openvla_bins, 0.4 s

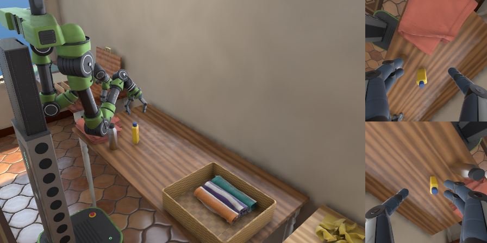R -283 -64 1861, 2 88 48, -100 4 -3, 71, tips 0 -45 146, 12 44 147, -12 44 147. L -475 -145 1982, 2 85 53, 40 -50 77, 91, tips 0 54 146, 12 -54 147, -12 -53 147. Base. Camera 1920, 1 -88 -48

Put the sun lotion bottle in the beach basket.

118 137 166 128 137 135 101 128 138 126 128 121 127 128 120 127 116 125 143 126 124 127 186 128 128 128 128 128 128 128 128 128 128 128 128
